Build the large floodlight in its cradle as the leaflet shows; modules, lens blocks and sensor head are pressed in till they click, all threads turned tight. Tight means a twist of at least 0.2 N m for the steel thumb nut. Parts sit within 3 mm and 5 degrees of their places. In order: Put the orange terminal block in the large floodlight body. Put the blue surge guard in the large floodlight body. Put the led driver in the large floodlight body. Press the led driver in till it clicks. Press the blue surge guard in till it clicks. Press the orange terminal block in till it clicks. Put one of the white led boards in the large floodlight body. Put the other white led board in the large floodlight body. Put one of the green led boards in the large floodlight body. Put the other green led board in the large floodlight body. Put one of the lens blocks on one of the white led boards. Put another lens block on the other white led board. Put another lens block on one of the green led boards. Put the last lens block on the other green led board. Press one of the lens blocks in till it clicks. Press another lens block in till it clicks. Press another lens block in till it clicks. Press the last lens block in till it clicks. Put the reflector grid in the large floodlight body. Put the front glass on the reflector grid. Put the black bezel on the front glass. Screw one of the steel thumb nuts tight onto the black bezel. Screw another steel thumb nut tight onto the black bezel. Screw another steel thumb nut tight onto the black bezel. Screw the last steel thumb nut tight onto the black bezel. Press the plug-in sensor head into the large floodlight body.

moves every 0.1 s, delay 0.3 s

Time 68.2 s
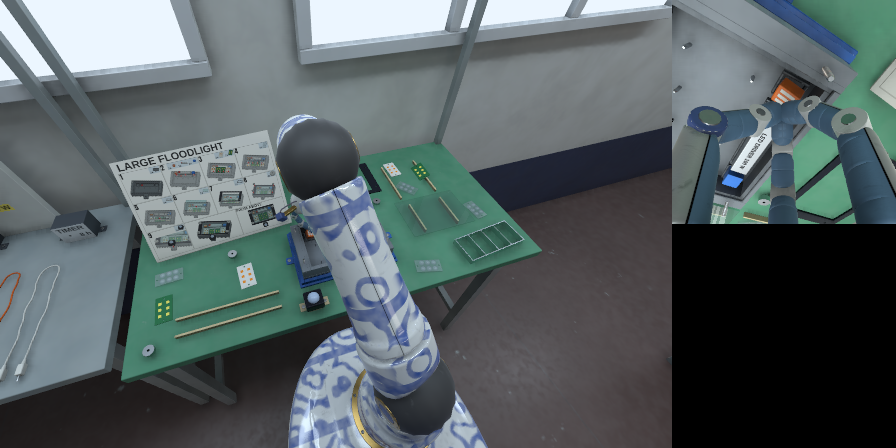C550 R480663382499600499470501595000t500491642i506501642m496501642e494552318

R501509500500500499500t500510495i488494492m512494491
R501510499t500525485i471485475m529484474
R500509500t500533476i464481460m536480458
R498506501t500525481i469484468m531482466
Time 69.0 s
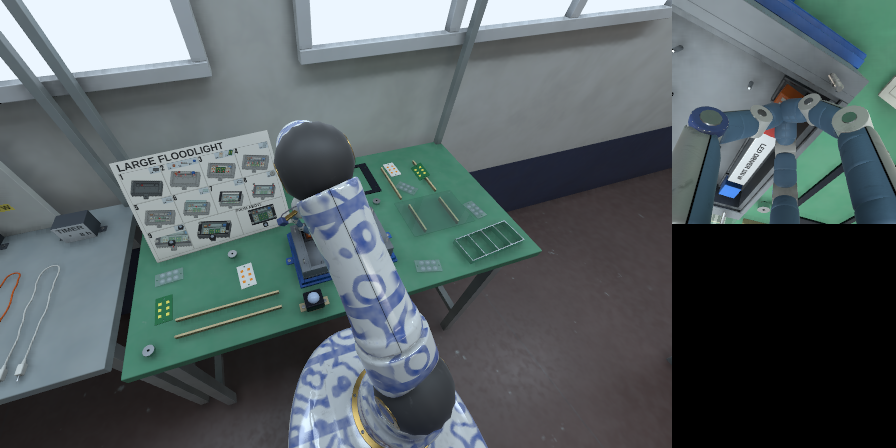C550 R480667382500600498470502595000t500493641i507500641m498503641e493555319

Rt500495502i503502502m496500502
Rt500495502i503503503m495501503
Rm496501502
Rt500509495i488494492m512493491
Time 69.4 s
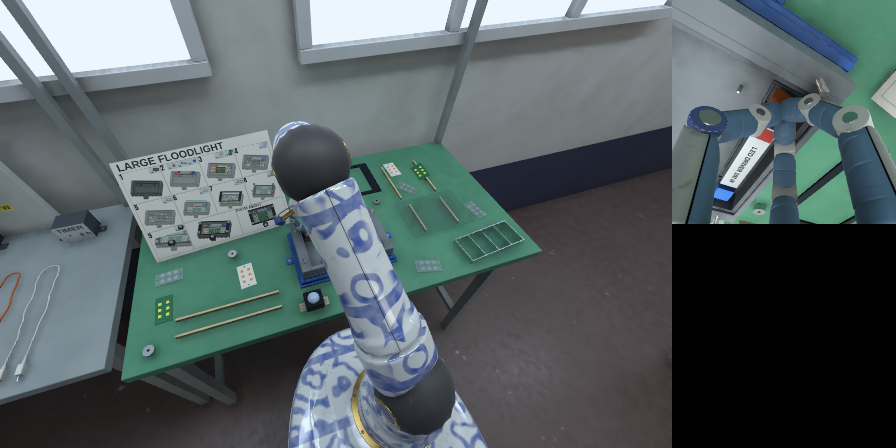C550 R478668383500600498470502595000t500491642i508500642m497502642e492556320

R500502500t500524485i471485475m528484474
R500505500t500532475i464481459m536480458
R500507500t500524482i470485470m529483469
R500507500t500518488i476488479m523486478
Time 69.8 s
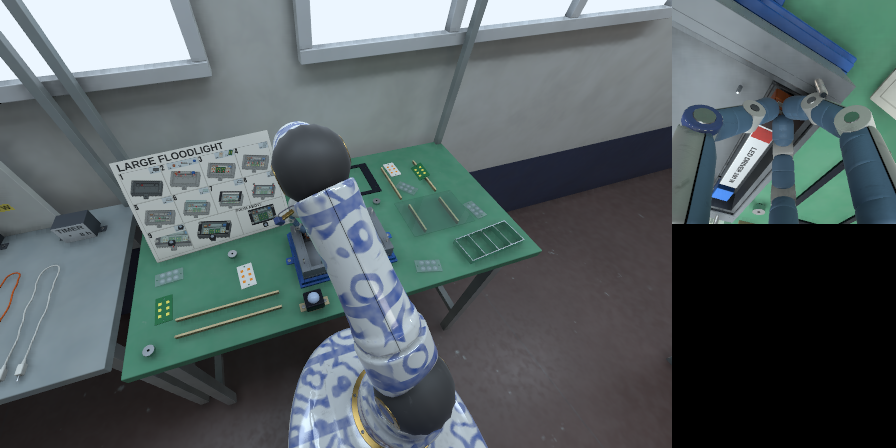C550 R478668383500600498470502595002t500488643i509501643m495502643e492556320

R500509500t500528478i466483463m532481462
R500511500i465483463m533480462
R500512500t500529478i464483463m534480462
R500513499
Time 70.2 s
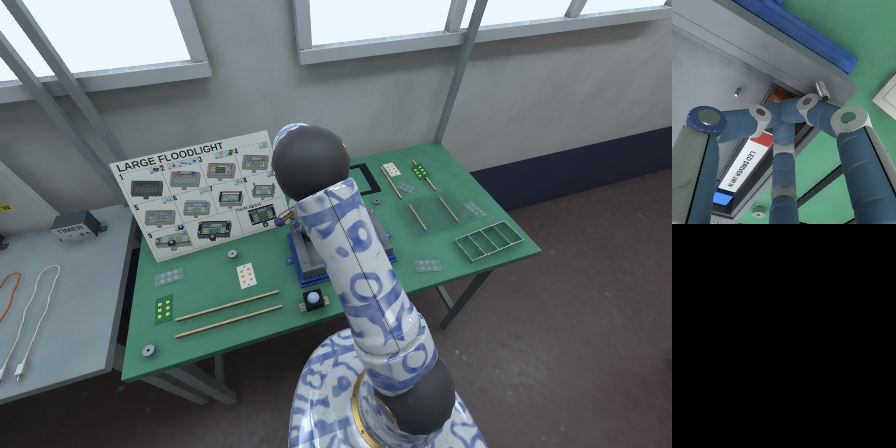C550 R478669383500600499470501595000t500492642i507499641m497501641e492557321

Rt500529479i463483463m535479462
R499513499t500529479m535479461
hold
Rt500529479i462483462
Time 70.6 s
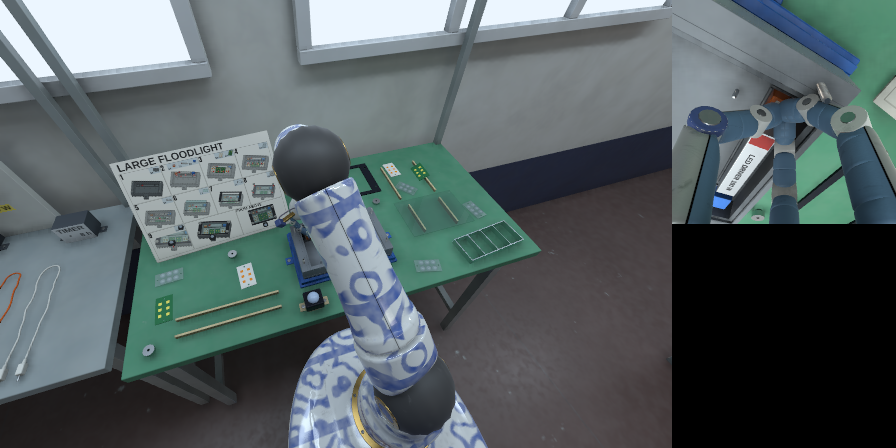C550 R478671384499600499470501595000t500493641i507499641m498502642e492557322

R499501501500500500500i462482462m536478460
Rt500526482i466484468m532480467
R499502499500500498500t500513493i480492487m516489487
R499497498499499498500t500497502i500504501m495501501
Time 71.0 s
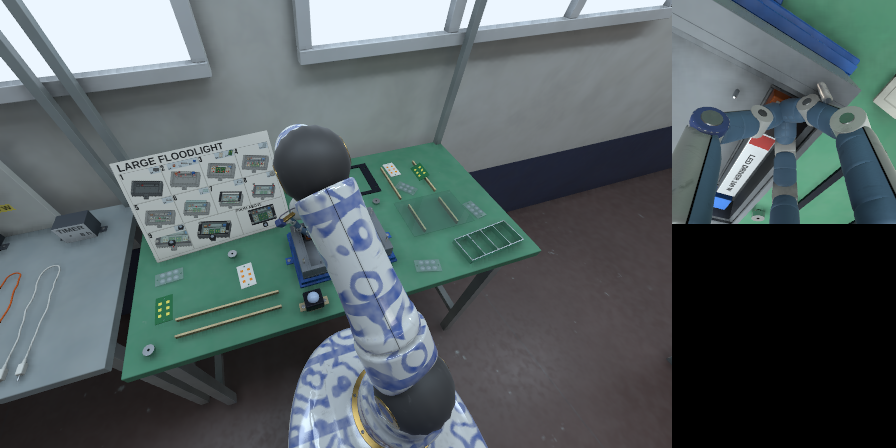C550 R478670384499600499470501595000t500493642i507499642m498503642e492557322

R500488499t500492503i507507503m488505503
R500477500500500500500i507509503
R500470499t500495502i505507502
R500477500i502503501
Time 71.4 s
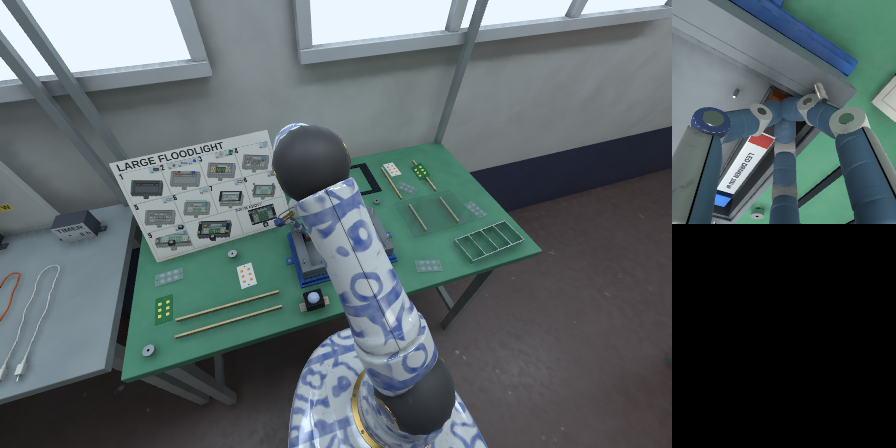C550 R478669383500600498469502595000t500491644i508501644m496504644e492557321

R500490500
hold
hold
hold
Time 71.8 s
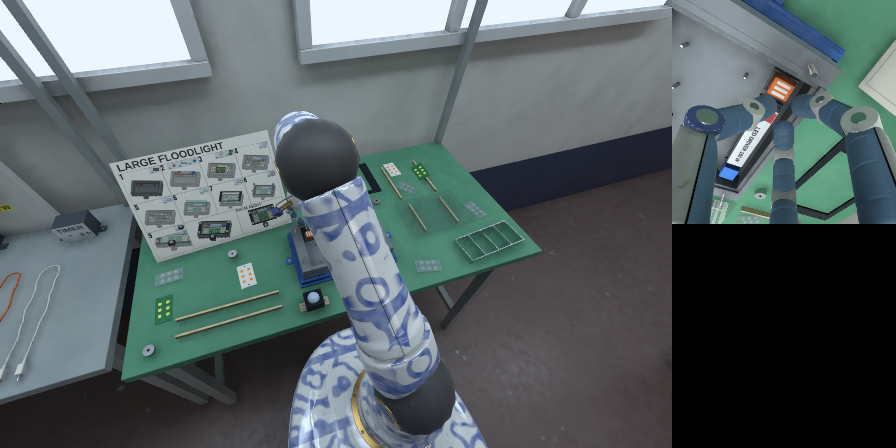C550 R478659383500600499470501595015t500484647i514508647m487508646e494552317

Rt500496502i503502502m496502502
Rt500479506i518511506m482511506
Rt500457505i539522505m461523505
Rt500444499i549529499m451529499
Rt500458495i541524494m458524494
Rt500473494m475514494
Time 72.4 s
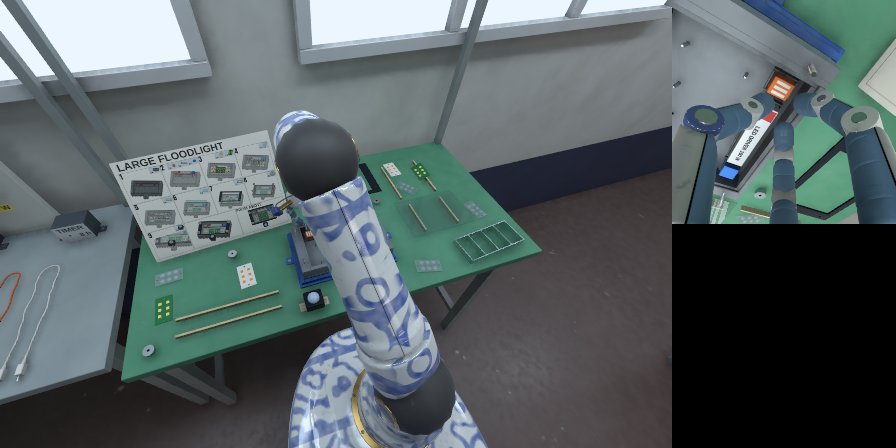C550 R478659383500600498470501595026t500478649i518510649m482510649e494552317

Rt500488496
hold
hold
Rt500501500
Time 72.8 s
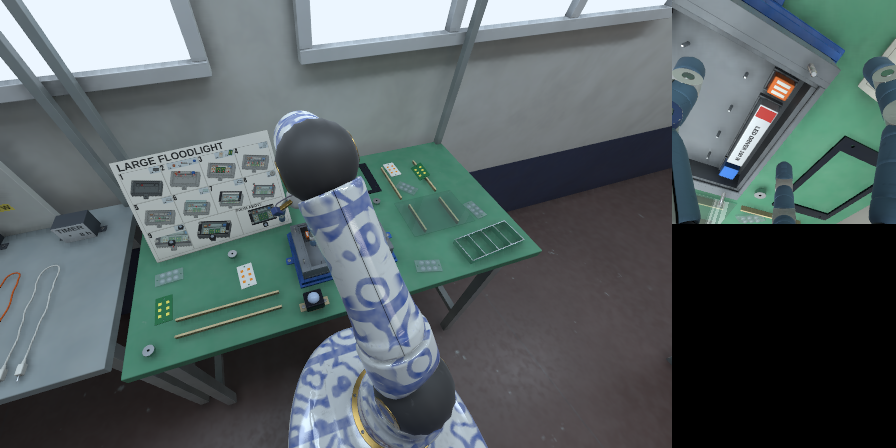C550 R478659383500600498470501595139t500423648i567539648m433539648e494552317

R500496500500499500500t500511500i496497500m504498500
R499487500500497500500t500514500i491494500m509495499
R493482496500492500500i490494500m509495500
R482483487500483500500t500508500i490495500m509495500
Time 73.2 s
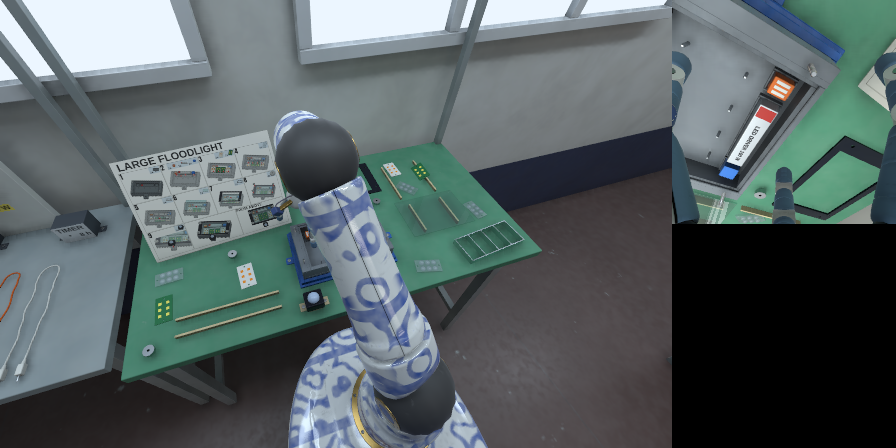C550 R478659383500600498470501595142t500418646i570541647m429541647e494552317

R470490480500474500500t500506500i490495500m510494500
R463501476500465500500t500505500i490494500m509495500
R461511475500460500500t500505500i490494500m509495500
R462516475500459500500t500506500i490494500m509495500
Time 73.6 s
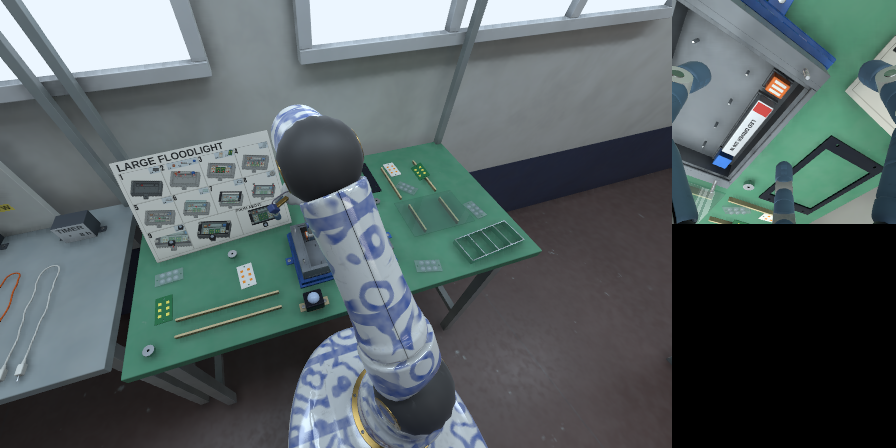C550 R474653380500600498457501590122t500432647i560534647m439535647e495549314

R463517475501459500500t500507500i490494500m509494500
R464517476500459500500t500507500i490494500m509494500
R464517477500460501500t500508500i490494495m510494498
R464518477500462501500t500508500i494497497m510494494
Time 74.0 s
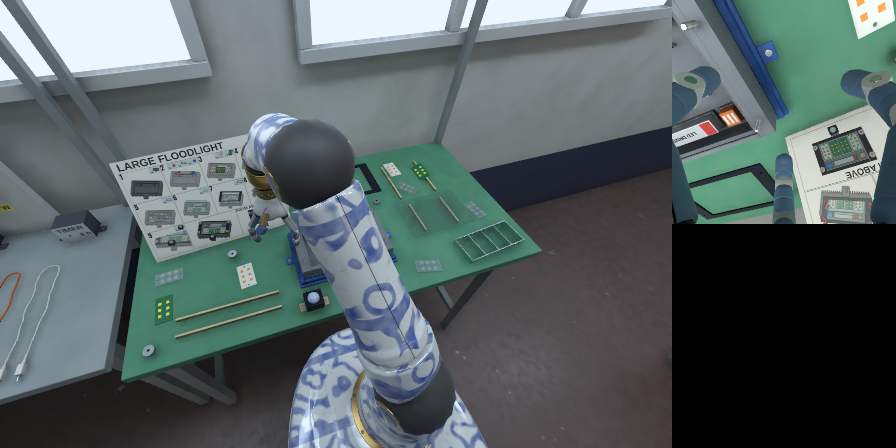C550 R458656370500600499414501552100t500439647i548528647m450529647e492549311

R466518477500466500500t500508500i496497496m505498499e483511500
R470517480501473500500t500509498i498499497m504498496
R477516485501482501500t500506497i499499500m501500500
R487515491500489500500t500503500i495497498m507496496
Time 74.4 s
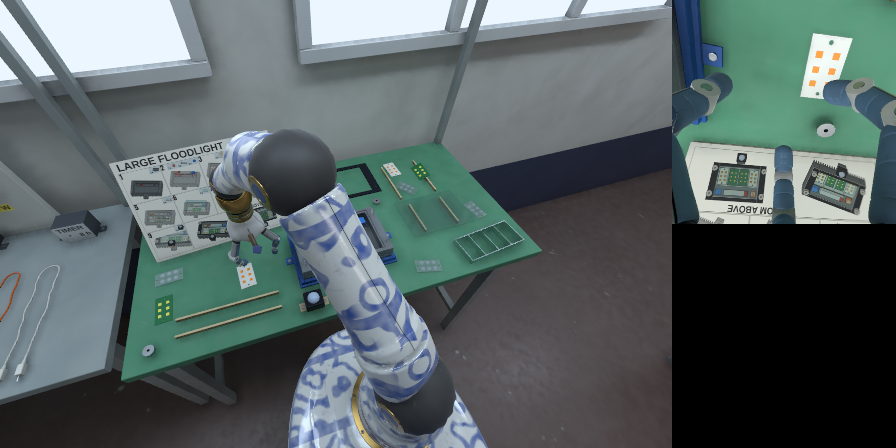C550 R442664359500600499400500493075t500449647i536521644m462521645e487553312

R493511496500494500500t500502499i500500499m501500498
R498506498t500502500i499500500m501500500
Rt500506498i497499499m502499500
Rt500503496i501501500m499501500
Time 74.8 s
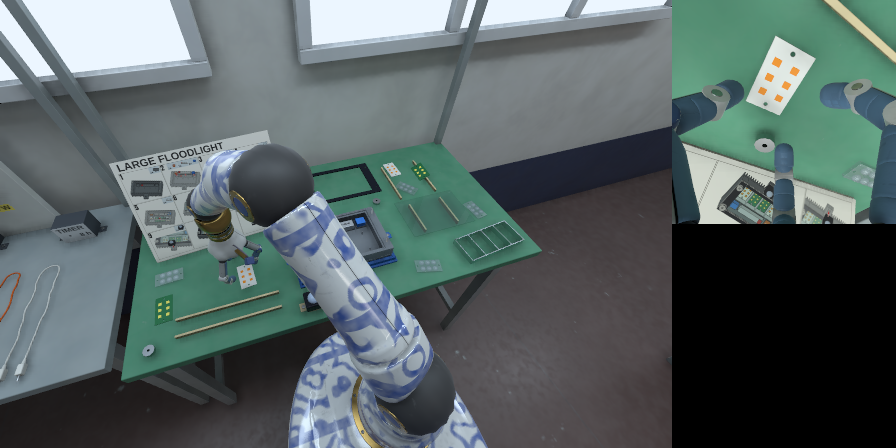C550 R432671352500600500407500463065t500457645i534519642m466520642e481557312

Rt500502500i498499499m502498499
R500502500t500503500i496497498m504497498
R501509500t500500499i502501500m498501500
R502516500
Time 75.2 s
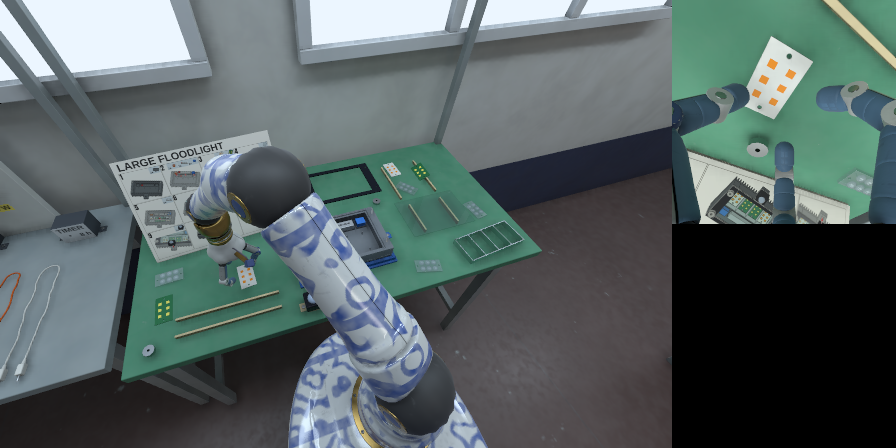C550 R431673352500600500408500461059t500462642i532519641m468519641e480558312

R503520500t500498498
R502519500500500499500
R501515500
R500509500
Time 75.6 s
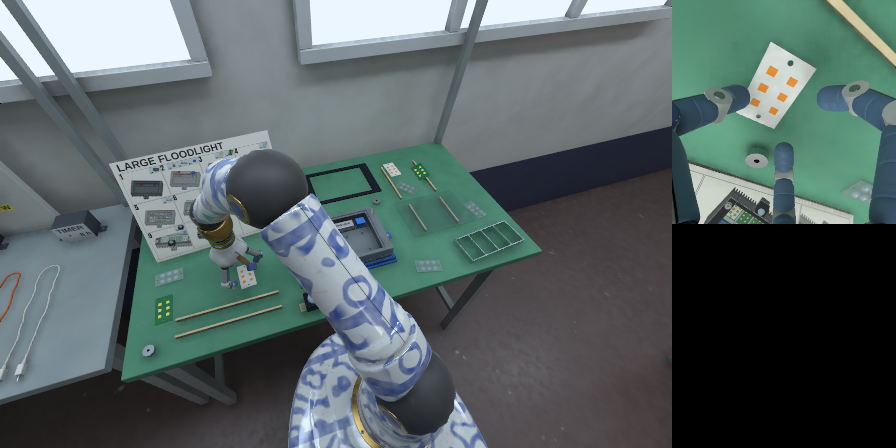C550 R432677352500600500408500461060t500462641i533519641m467519641e479560313

hold
R501502500
hold
hold
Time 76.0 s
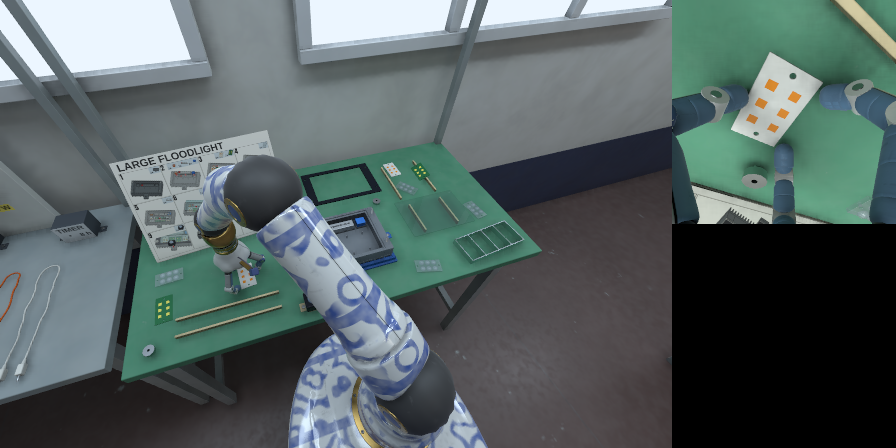C550 R432683352501600500408501461062t500461641i534519640m466519641e477563315

R501504500t500503497i498498497m502498497
R501505500t500503499i496498499m504498499
R500505500t500506498i493496498m507496498
R500504500
hold
Rt500503499
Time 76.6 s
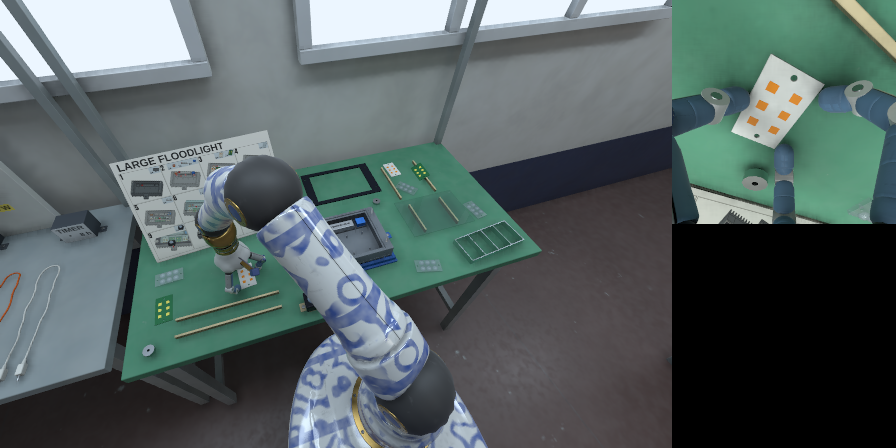C550 R432683352501600500408501462058t500463639i532519639m468519639e477563316

hold
R500504500t500502499i497498499m502498499
R500505500
hold
Rt500504498i498498498m503498498
hold
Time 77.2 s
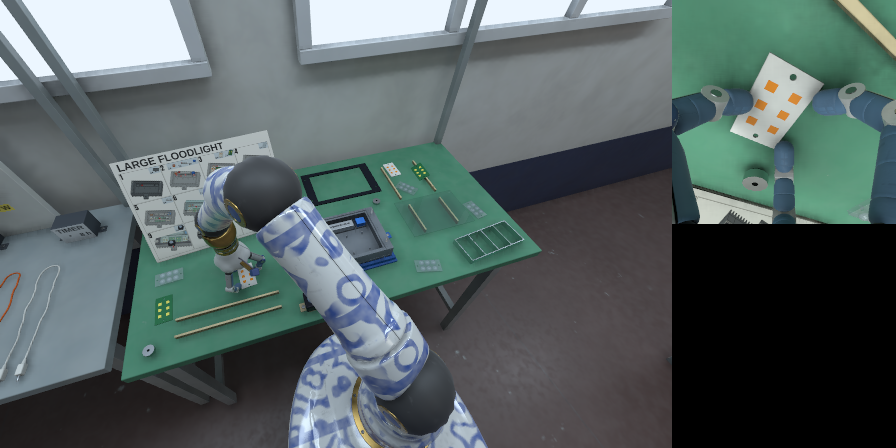C550 R432683352501600500408501461051t500465638i528516637m472517638e477564316

hold
R500497499m500498499
R501488499
R502477500500500501500t500504499i500497500
R506469502499501503500m499497500
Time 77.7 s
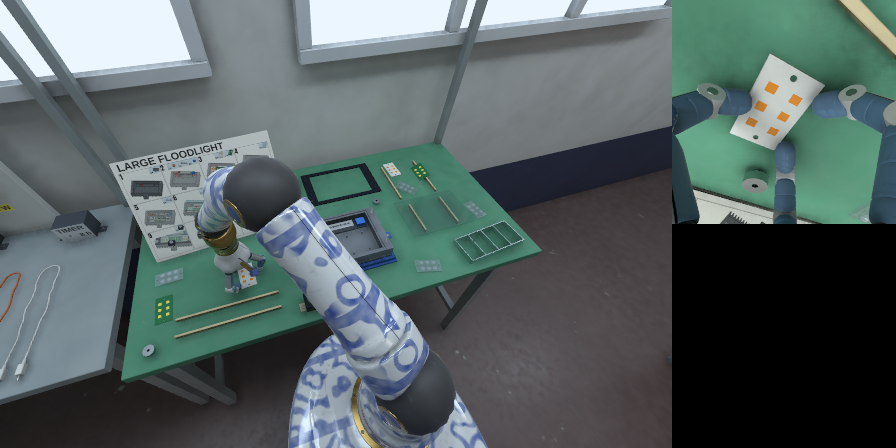C550 R432684352501600500408501461050t500465637i527517636m473517636e476564316

R516463504498501505500
R528461507498501506500i501497500
R540465510497502507500i499498500m501498500
R548473512496503508500
